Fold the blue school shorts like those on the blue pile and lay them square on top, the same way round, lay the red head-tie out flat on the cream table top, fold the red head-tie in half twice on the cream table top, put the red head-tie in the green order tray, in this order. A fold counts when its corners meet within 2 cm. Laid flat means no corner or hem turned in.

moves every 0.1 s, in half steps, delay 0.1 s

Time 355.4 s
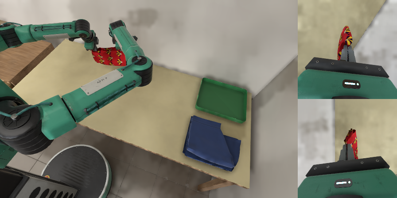C556 R465681465498593537500537407003e497618357 L422681462502593537499463593002e329636429

B519460484
B522456482
L500496496 B524451479
B526447478
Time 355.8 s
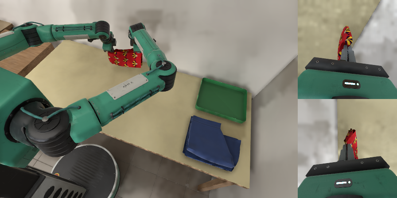C556 R492681461500593537496537407003e519618352 L449681461503593537503463593002e354636432

B528444477
B530440475
B530438474
B531436474
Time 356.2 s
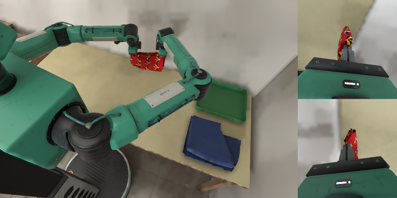C556 R536681452503593537488537408003e550618343 L493681455506593537511463592002e390636434

B532436474
B532436473
B531437473
B530438475
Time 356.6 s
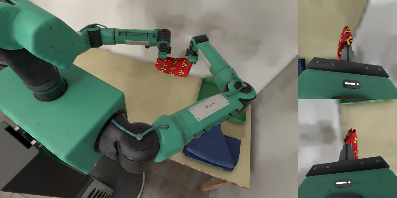C556 R574681441505593537482537409003e584618330 L531681447509593536517463591002e433636433

B529440476
B528443476
B526447478
B525450479
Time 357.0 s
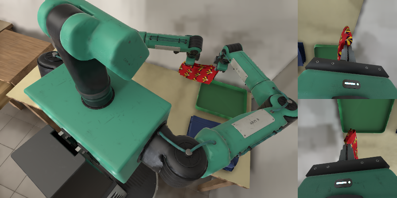C556 R618681425508593536474537411003e615618315 L576681435512593536525463589002e472636430

B522455481
B520461484
B517466486
B514472488
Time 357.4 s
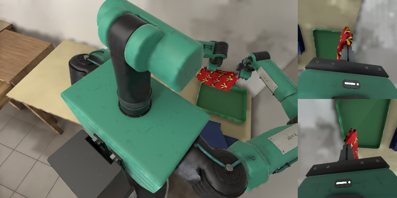C556 R645681413510593536470537412003e638618302 L604681425513593535529463588002e501636425

B511478491
B508485494
B504492497
hold
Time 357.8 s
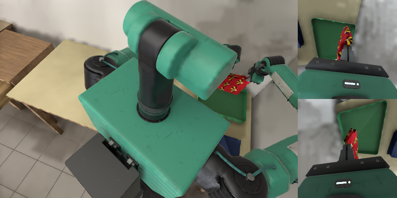C556 R658681406511593535467537413003e649618295 L617681419514593535532463587002e516636422

hold
hold
hold
hold
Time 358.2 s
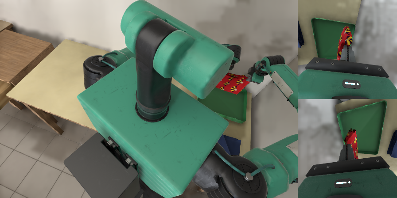C556 R657681407511593535468537413003e649618295 L616681420515593534532463587002e517636422

hold
hold
hold
hold
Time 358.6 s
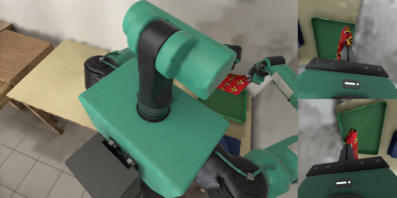C556 R658681406511593535467537413003e649618295 L617681419515593535532463587002e517636422

hold
hold
hold
R500498506 L502500507
R505500515501500499500 L505500515
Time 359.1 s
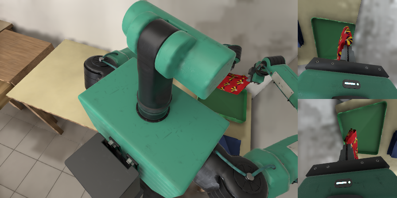C556 R658681407511593535467537413003e649618295 L617681420515593535532463587002e517636422

R509502525 L509502525503500500500
R512504531504502498500 L511504532504502498500
R512506534 L512508534504502498500
R512508534504500498500 L512508534504500498500
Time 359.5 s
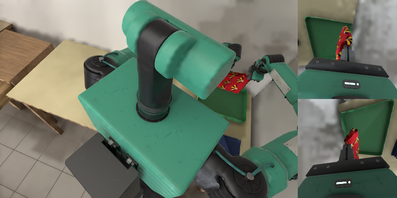C556 R661682412512592537467539414003e647619299 L619682426515592536532461586002e518636421

R511510532504500498500 L513510529503500497500
R512510531506502497500 L512510531503502497500
R513510529 L512512531504502498500
R512510531504500498500 L512512531504500498500
